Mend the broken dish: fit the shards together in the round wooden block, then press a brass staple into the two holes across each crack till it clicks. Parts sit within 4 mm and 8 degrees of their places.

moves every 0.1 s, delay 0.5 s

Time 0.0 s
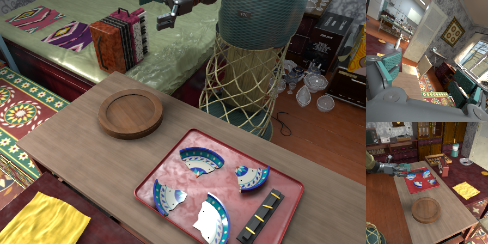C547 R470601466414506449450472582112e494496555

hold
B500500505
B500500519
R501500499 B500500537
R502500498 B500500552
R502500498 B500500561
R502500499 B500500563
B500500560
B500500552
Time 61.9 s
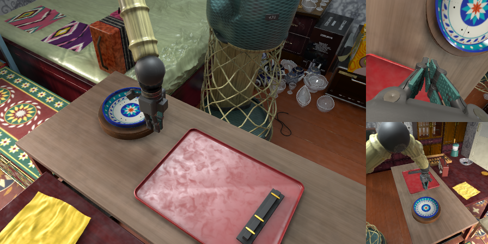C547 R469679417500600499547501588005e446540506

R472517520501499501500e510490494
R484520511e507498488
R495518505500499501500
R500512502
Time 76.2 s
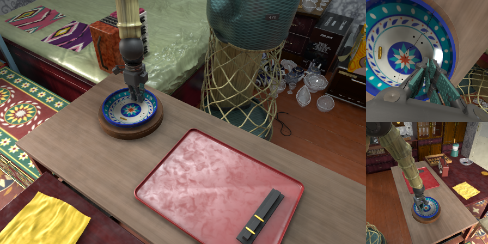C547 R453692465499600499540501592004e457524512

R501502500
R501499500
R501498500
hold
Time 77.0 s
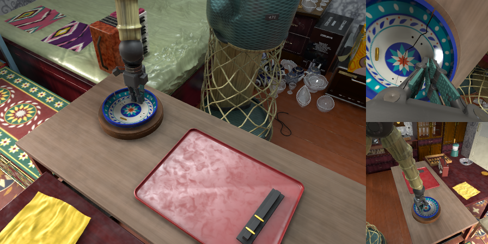C547 R452694465499600499540501592005e457525511

hold
hold
hold
hold
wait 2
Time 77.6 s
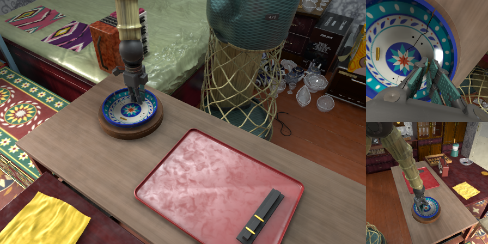C547 R453693464499600500540501592026e457524511

R501496500
R501490500
R503481498
R506473494
R514472484500501500500
R523478472500502500500
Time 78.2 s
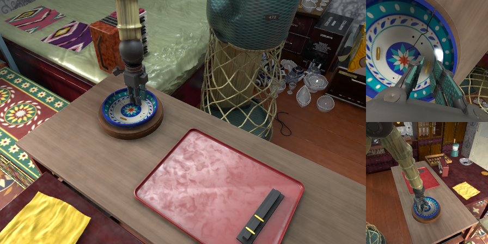C547 R453693464499600499540501592026e457524512

R529487463500503500500e514498483
R533496460
R534500460500502499500
R534501459500503499500
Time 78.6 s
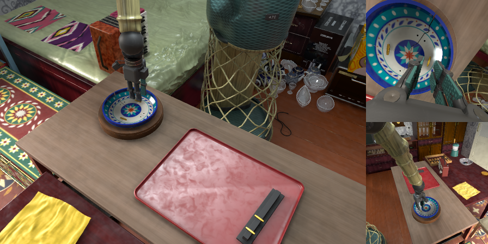C547 R456683461499600499541501591026e460519518

R534501459500503500500
R534501460499503500500
R533501460499503499500
R533501460499503499500
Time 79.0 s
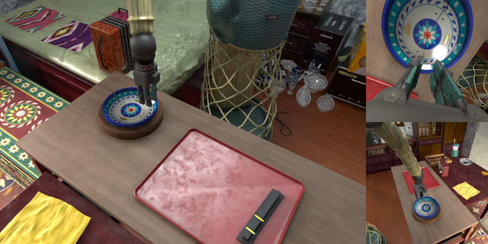C547 R469680444499600500544501590026e467519507

R533501459499503500500
R534501459499503500500
R534500460499503499500
R533500460499503499500
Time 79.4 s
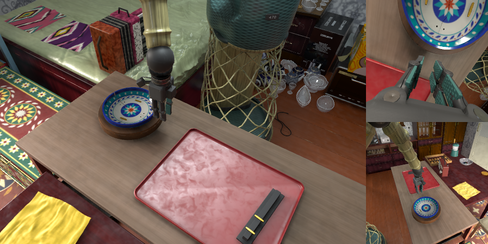C547 R484680426499600500548500588026e476522493

R532501460500503500500
R533501459500503500500
R534501459499503499500
R533500460499504499500
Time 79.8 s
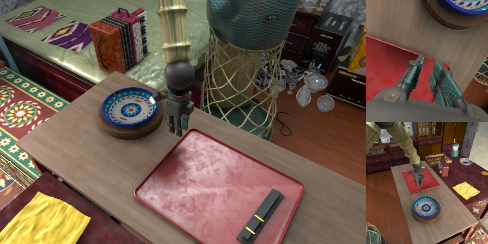C547 R498680408500600499552501585026e487527480

R533500460499503500500
R534501459499503500500
R533501460499503500500e521521479
R533501460499503499500e521523480
